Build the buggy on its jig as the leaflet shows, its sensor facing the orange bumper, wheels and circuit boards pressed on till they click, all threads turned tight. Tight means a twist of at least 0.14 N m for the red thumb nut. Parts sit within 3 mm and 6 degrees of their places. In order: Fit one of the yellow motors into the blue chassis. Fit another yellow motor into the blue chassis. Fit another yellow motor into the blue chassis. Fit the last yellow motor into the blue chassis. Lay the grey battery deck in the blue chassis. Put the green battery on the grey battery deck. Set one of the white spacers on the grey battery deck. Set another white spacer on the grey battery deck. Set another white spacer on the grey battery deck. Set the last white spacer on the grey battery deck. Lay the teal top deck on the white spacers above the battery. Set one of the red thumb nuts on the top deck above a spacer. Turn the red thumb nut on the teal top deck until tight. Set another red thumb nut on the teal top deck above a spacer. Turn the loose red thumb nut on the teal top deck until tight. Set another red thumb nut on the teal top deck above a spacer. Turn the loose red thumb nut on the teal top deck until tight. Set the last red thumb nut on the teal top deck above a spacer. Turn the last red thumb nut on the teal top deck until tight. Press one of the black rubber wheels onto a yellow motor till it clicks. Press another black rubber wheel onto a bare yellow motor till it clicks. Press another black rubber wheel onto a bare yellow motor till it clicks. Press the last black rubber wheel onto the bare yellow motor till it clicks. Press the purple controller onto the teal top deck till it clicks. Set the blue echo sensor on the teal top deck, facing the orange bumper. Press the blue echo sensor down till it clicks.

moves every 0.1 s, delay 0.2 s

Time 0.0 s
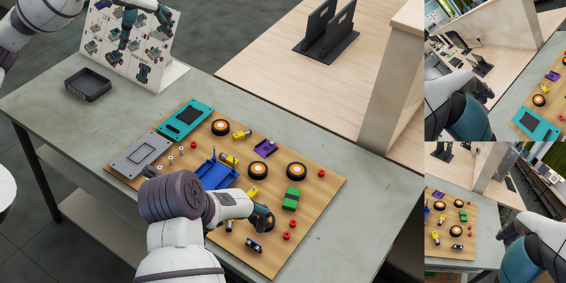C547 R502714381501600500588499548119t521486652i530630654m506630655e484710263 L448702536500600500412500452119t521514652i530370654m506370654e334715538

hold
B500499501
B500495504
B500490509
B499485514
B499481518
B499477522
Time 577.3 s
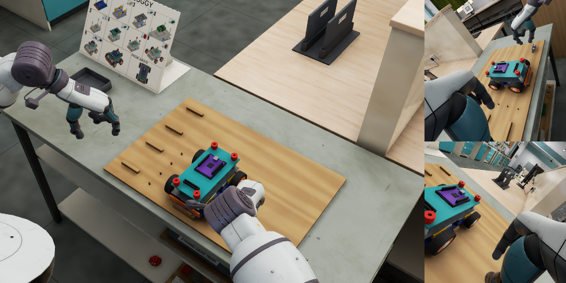C547 R518763424509599508549488586014t522534653i523581654m509554593e551729294 L418735474499600500401499487048t522489653i521396655m508445593e292732471

R507519488499511503500
R503520494
R501518498499502500500
R499511500
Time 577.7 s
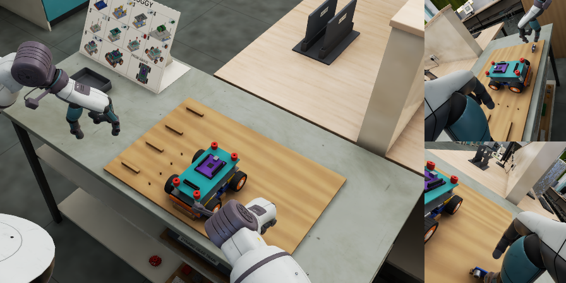C547 R523771416505600507568491573015t522533653i523582655m509554593e551732287 L418735474499600500401499487048t522489653i521396655m508445593e292732471

hold
hold
R500500500
hold
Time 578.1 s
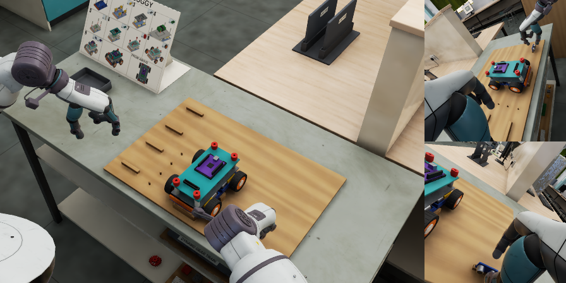C547 R523774416505600506568492573015t522533653i523582655m509554593e551733288 L418735474499600501401499487048t522489653i521396655m508445593e292732471

hold
hold
R501500500
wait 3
R498507499
R496513499501500499500
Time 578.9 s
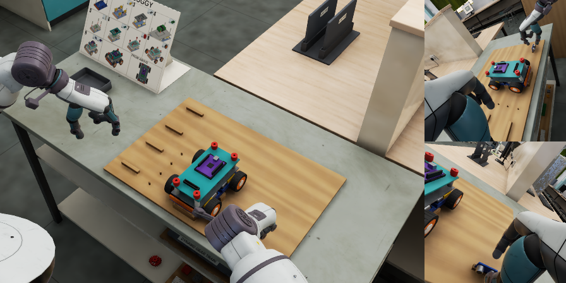C547 R523774416505600506568492573015t522533653i523582655m509554593e551733288 L418735474499600501401499487048t522489653i521396655m508445593e292732471

R497517499
R499515500
R500509500
hold
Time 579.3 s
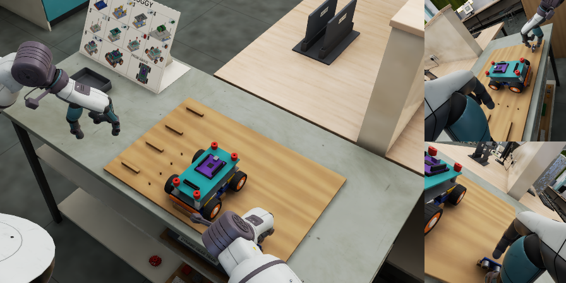C547 R522779416506600507568491573015t522533653i523582655m509554593e551735287 L418735474499600500401499487048t522489653i521396655m508445593e292732471

hold
Ri500499500
Rt500504500i500496500
hold
Ri500496500
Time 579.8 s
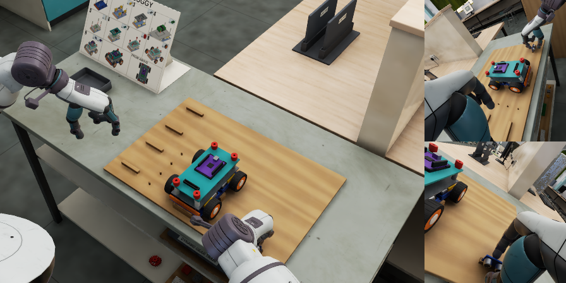C547 R522780416506600507568491573014t522534653i523581655m509554593e551736287 L418735474499600501401499487048t522489653i521396655m508445593e292732471

Rt500503500i501496500
Ri501496500
Rt499502500i500496500
Rt499503500i500496500
